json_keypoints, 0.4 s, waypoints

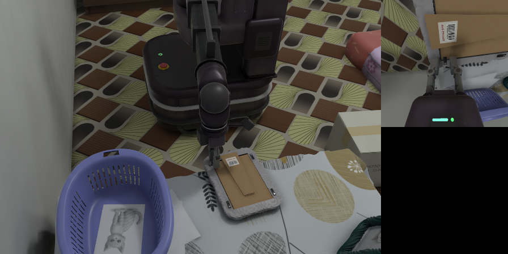R 171 768 33, -1 14 -99, -10 99 14, 20. Camera 366 1378 773, -15 -70 -70, -98 21 0
{"arm": {"points": [172.1, 751.5, 152.0, 172.8, 748.3, 30.4, 168.8, 787.4, 35.8]}}

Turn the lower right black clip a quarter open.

{"arm": {"points": [169.5, 769.5, 151.8, 171.4, 759.1, 31.8, 169.4, 779.7, 31.8]}}
